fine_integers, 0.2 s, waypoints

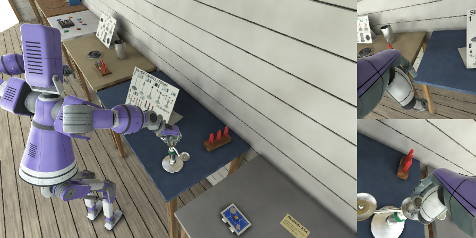R 225 -571 207, 1 1 -100, 64 -77 0, 21, tips 14 28 124, 24 64 125, 7 65 125, -10 43 56. L 381 265 252, 4 -34 -94, -100 -9 -1, 37, tips 15 -11 124, 15 -82 125, 6 -44 74, -10 -40 66. Base. Camera -386 -907 1035, 65 31 -70, 43 -90 -1
22490,-57105,20722,-29506,-10665,-118,2140,1364,2824,12379,2403,6430,12494,667,6498,12537,-1003,4311,5578,38123,26463,25228,21302,-19515,3837,3686,1515,-1100,12391,1549,-8195,12547,640,-4375,7426,-998,-3991,6581,0,0,0

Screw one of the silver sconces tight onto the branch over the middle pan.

22487,-57115,20527,-30451,-7638,24,643,1897,5795,11196,2128,4882,11968,516,4894,11797,-1001,4315,5570,38103,26444,25206,21296,-19511,3838,3688,1512,-1107,12392,1550,-8211,12548,642,-4381,7381,-1003,-4052,6503,-12,-12,1
